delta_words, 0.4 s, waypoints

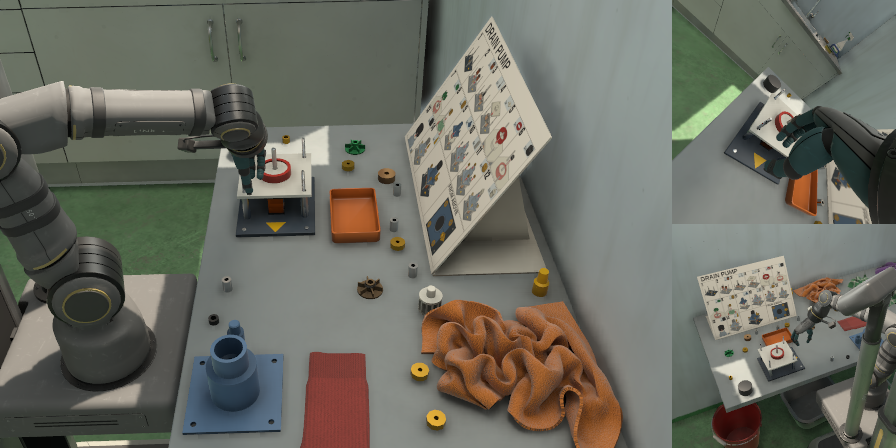R -146 682 948, 0 100 -1, 13 1 99, 30, tips 12 18 105, 18 60 105, 4 60 105. Base. Camera 809, -1 63 77, 100 1 0

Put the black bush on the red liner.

R left 39 down 46 near 155 ccw 30 close 2t500502500i500498500m500499500 B500500500
